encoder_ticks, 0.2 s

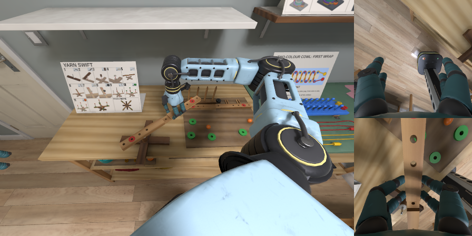R joints 92 65 -92 115 -89 90 46, 428 -262 159, -1 -1 -100, -100 -6 1, 25, tips 19 -20 130, 19 21 131, -19 21 131, -19 -20 130. L joints 112 63 -96 98 -78 102 -53, 468 313 283, 0 0 -100, 0 -100 0, 112, tips 19 66 131, 19 -66 131, -19 -66 131, -19 66 131. Torso joints 690. Base. Head -37 51. Camera 115 -46 584, 51 -38 -78, -60 -80 0
3095,2791,1004,3357,1034,3077,2574,25,19,-20,130,19,21,131,-19,21,131,-19,-20,130,3325,2760,960,3167,1163,3214,1440,112,19,66,131,19,-66,131,-19,-66,131,-19,66,131,690,0,0,2048,1632,2625

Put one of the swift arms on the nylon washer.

3069,2708,997,3327,1013,3049,2594,10,19,1,121,19,-12,114,-19,-13,113,-19,12,114,3325,2761,961,3168,1164,3214,1441,112,19,66,131,19,-66,131,-19,-66,131,-19,66,131,690,0,0,2048,1632,2625
